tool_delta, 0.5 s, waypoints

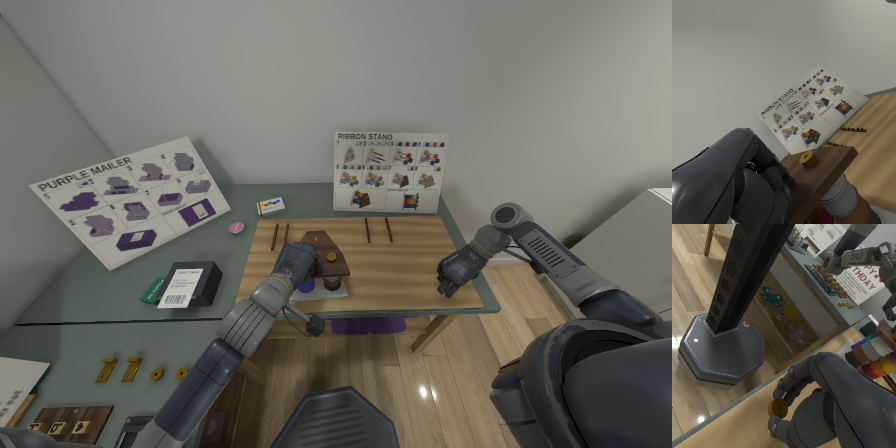R 320 585 292, 0 100 0, -87 0 -50, 18, tips 15 29 124, 24 61 125, 6 61 125, -10 40 63, -21 39 57. L -55 481 316, 20 82 53, -30 57 -77, 0, tips 21 -44 80, 18 -47 124, 6 -44 75, -10 -40 66, -23 -38 59. Base. Camera 642, 0 73 68, 100 0 0

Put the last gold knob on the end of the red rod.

R402596444499500485485t500509498i499494498m500494498r500500495l500501496 L500500500t500500500i500499501m500500500r500500500l500500500 B500500500
